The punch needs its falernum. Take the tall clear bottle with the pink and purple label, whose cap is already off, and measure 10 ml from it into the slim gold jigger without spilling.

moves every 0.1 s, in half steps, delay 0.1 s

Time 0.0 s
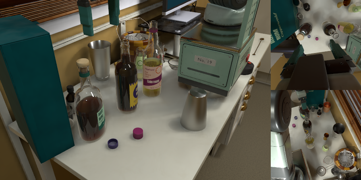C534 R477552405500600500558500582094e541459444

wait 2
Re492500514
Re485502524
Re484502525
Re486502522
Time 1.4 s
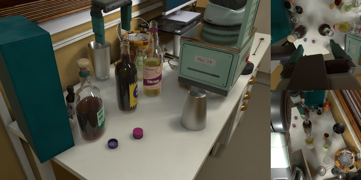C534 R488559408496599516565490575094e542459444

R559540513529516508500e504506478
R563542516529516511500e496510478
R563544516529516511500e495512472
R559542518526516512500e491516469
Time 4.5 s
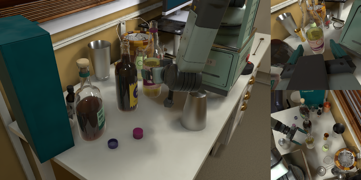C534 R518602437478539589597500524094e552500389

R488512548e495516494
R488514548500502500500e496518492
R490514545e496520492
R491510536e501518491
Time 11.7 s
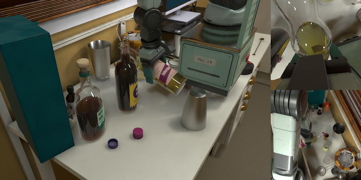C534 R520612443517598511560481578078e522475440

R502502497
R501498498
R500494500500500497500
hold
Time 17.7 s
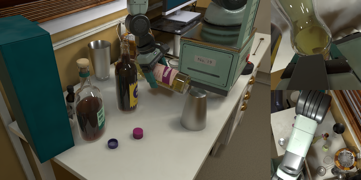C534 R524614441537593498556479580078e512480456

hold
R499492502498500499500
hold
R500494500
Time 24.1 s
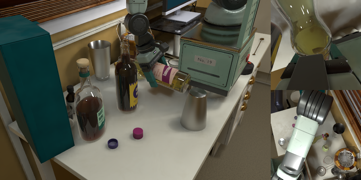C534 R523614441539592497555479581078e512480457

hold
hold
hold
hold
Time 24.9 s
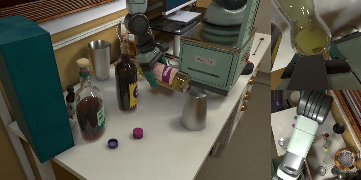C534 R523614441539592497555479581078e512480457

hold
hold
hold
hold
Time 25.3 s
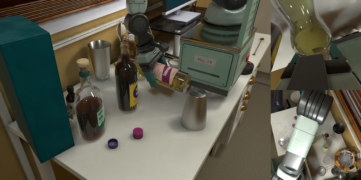C534 R523614441539592497555479581078e512480457

hold
hold
hold
hold
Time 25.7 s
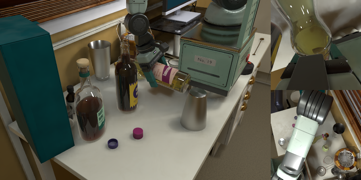C534 R523614441539592497555479581078e512480457

hold
hold
hold
hold
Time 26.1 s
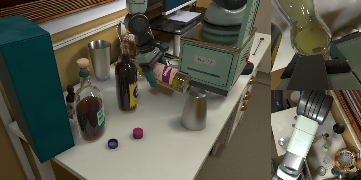C534 R523614441539592497555479581078e512480457

hold
hold
hold
hold
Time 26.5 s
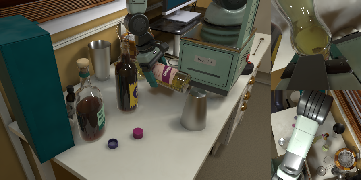C534 R523614441539592497555479581078e512480457

hold
hold
hold
hold
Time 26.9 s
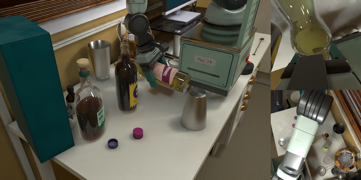C534 R523614441539592497555479581078e512480457

hold
R497502500502500504500
R497510500506500509500
R496510502509500511500
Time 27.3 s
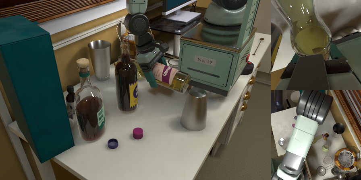C534 R523615441536593499556480580078e512480454

R495502504508500513500
R492492504508500513500
R492484504508500513500
R493482503507500510500
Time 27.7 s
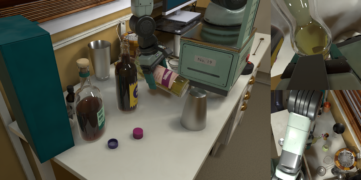C534 R522616442526596505558480579078e516478446

R496482502505500506500
R496486502503500502500
R499490502502500501500
hold
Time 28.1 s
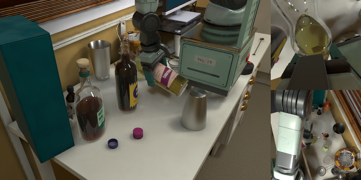C534 R521614443521597509559480578078e520476442

R500494500
hold
hold
hold
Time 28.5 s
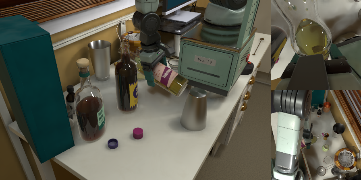C534 R521614443521597509559480578078e520476442

Re495500514
Re490502525
Re487502532
Re485502541
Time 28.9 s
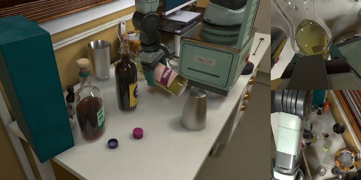C534 R521614443521597509559480578078e519476443

Re480504552
R498490499e482500556
R498484499e487496559
R496472499499504502500e507484537
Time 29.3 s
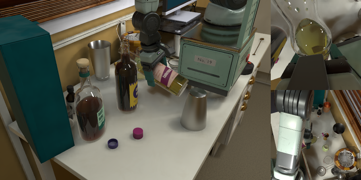C534 R521613443521597509559480578078e518475449

R497462500500506503500e522472524
R496448502500508503500e537462524
R496434502502510501500e549454528
R496420502505512504500e563446528
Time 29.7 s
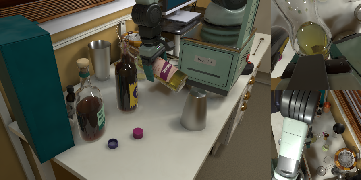C534 R520605443519598509563480575078e526467454

R496412505505512506500e578442525
R496408509509514509500e587444516
R495406511513516509500e592450510
R495418511519516511500e582462500
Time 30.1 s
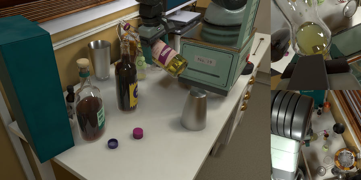C534 R519587445515598513572480567078e544455458

R496432512522516514500
R498454513525516516500
R496468512527514517500
R495486514527512514500
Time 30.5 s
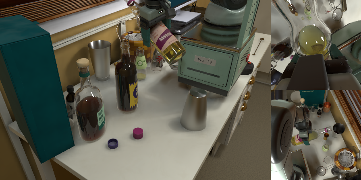C534 R519575448506595530582478554078e554452455

R495496514527512514500
R496508512528510515500
R495516511528510515500
R495524511528510515500e450532454
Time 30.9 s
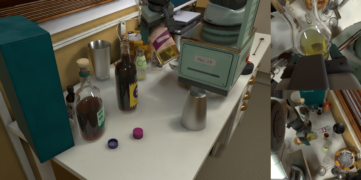C534 R517575451498587549588479542078e549455447

R496528509527510517500
R495534506525508516500
R495538506525506516500
R498538506524506515500
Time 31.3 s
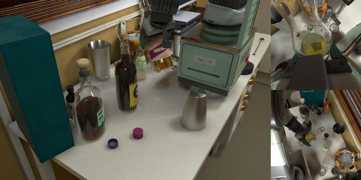C534 R516583453491574567593483531078e539465434

R499534504521504512500
R499530502517504510500e481550437
R499522502513502509500e493542445
R499514502508502506500e500528458
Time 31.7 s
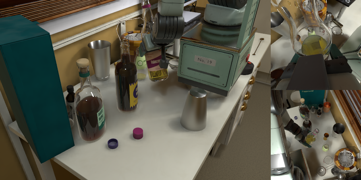C534 R515591454487562577596488526078e534476420

R500506500503502502500e504518474
R501502498
R501498498500500500500
hold
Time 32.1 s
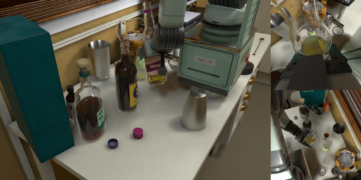C534 R515593454486559579596490525078e535478416

hold
R501498498502500501500
R500502500503500502500e508510481
R500506500505500504500e509518470
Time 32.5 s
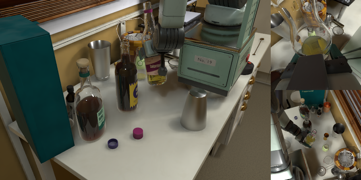C534 R515593454485558580596490525078e535479415

R498512499505500506500e509526464
R498518499507502507500e510536455
R498522499511502508500e512546449
R498524496513502509500e521556441
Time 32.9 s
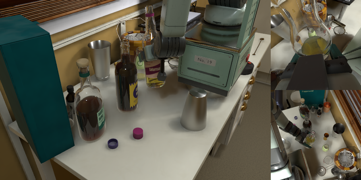C534 R515597455484553583597494523078e537487405

R498524496512502511500e530558438
R497522498510500510500e530554445
R497518498507500507500e524544460
R498516499e517534473
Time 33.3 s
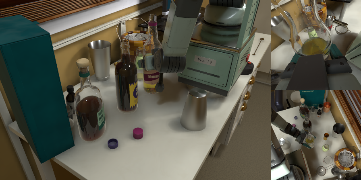C534 R514603454481544588598499522078e543499394

R501516498e512526479
R501510498500500500500e511520485
R501506498e509516487
hold
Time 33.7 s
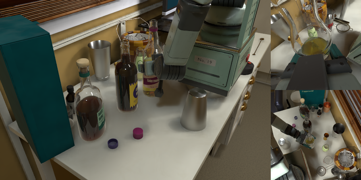C534 R514607454480543588598500522078e546504390

R500498500
hold
hold
R500500500500500500516
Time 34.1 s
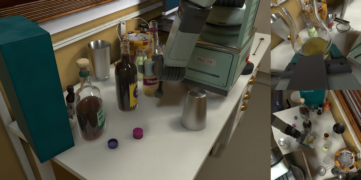C534 R514607454480543588598500522078e546504390

hold
hold
hold
R500502500
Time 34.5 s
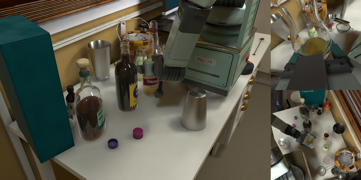C534 R514607454480543588598500522094e546504390

hold
R500502497
R502500494e511502495
R503494485e523500489
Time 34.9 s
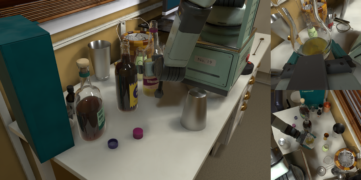C534 R514607454480543588598500522094e547504389

R506490475500498500500e527494490
R507486466e522488496
R512484457500498500500e515480503
R513476448500498500500e510470510
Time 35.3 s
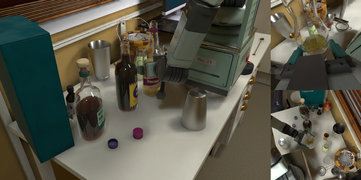C534 R516605448480543588597500523094e552501388

R514468439500496500500e508464516
R514464439e504464518
R514466446500498500500e503468517
R513470455500498500500e504474515
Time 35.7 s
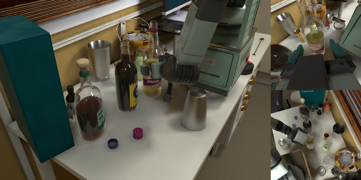C534 R519598435478543587597500525094e553493392

R510474465502496501500e507480510
R508480476e508486506
R506486485e508490503
R503492492
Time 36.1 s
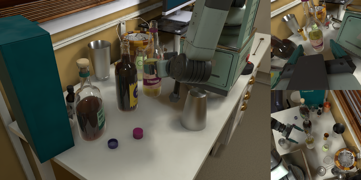C534 R521593428475543587596500527094e555490394

hold
hold
hold
hold
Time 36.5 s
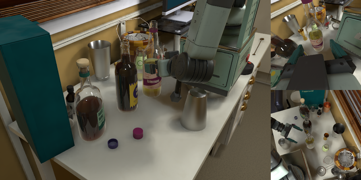C534 R521592428476542587596500527094e555490394

hold
hold
hold
hold
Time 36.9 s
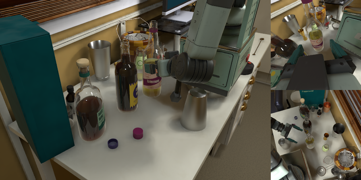C534 R521592428476542587596500527094e555490394

hold
hold
hold
hold
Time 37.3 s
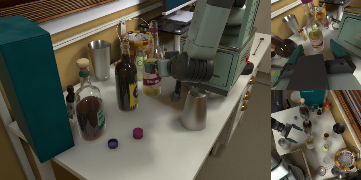C534 R521592428476542587596500527094e555490394

hold
hold
hold
hold
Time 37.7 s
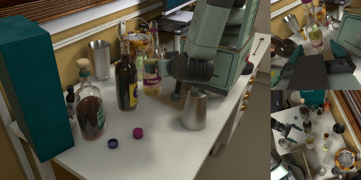C534 R521592428476542587596500527094e555490394

done
